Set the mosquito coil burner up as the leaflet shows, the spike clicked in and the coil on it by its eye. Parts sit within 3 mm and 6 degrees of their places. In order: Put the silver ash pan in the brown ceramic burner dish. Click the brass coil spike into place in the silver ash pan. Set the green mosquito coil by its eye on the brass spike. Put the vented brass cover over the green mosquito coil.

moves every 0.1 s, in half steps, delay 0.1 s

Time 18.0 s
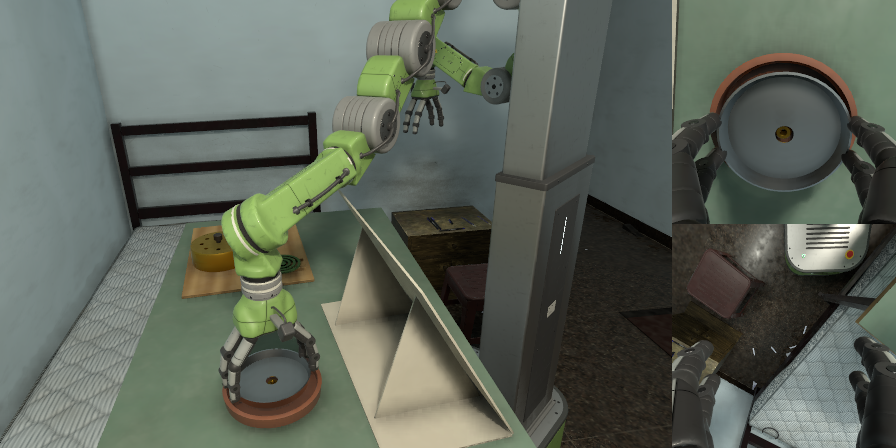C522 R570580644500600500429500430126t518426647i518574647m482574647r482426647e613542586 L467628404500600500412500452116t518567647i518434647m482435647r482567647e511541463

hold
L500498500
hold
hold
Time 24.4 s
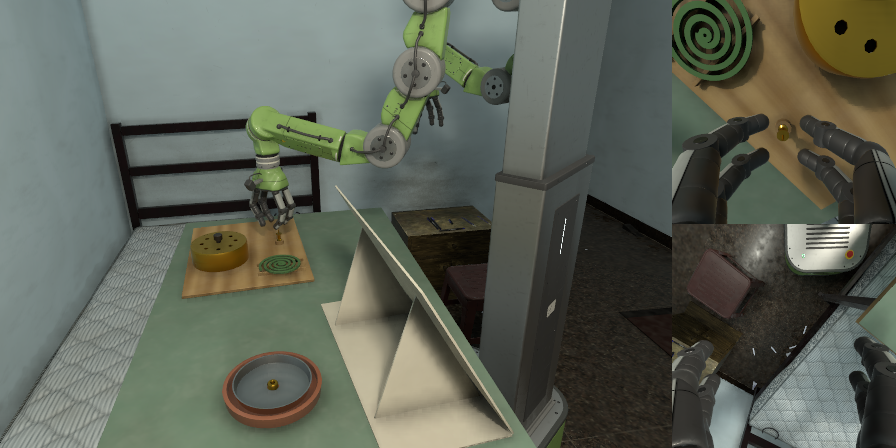C522 R570580644500600500429500430126t518426647i518574647m482574647r482426647e613542586 L454618542500600500414500552028t518522646i518478647m482478646r482522647e526564518

L501514497
L503522497
L503528497
L501530497
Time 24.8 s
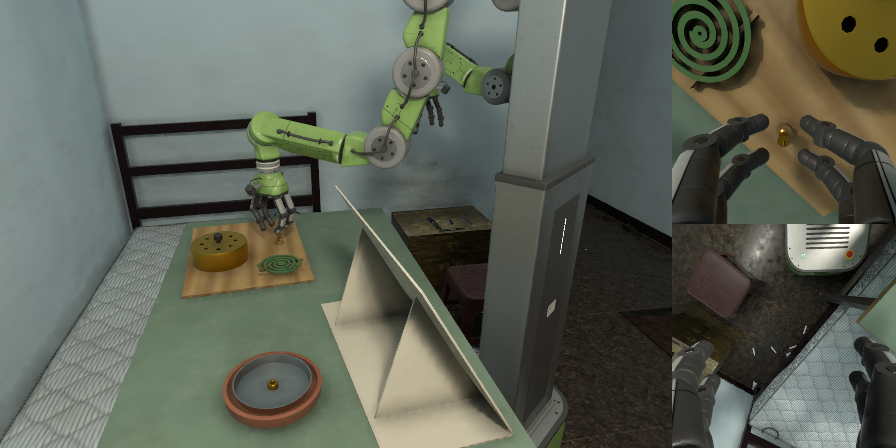C522 R570580644500600500429500430126t518426647i518574647m482574647r482426647e613542586 L454622542501600500414501552028t518522646i518478647m482478646r482522647e527564518

L502532499
L502528499
L502522499501500502500
L502514499
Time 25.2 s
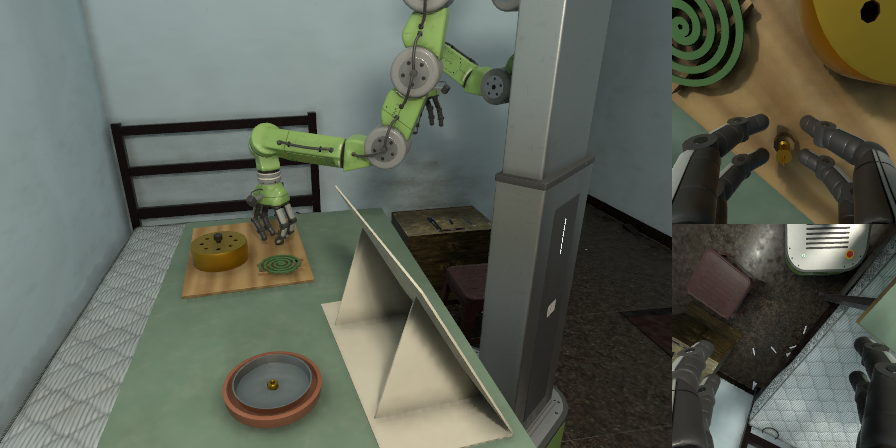C522 R570580644500600500429500430126t518426647i518574647m482574647r482426647e613542586 L454629542501600500414501552028t518522646i518478647m482478646r482522647e527564518

L502508499
hold
hold
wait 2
L502500499
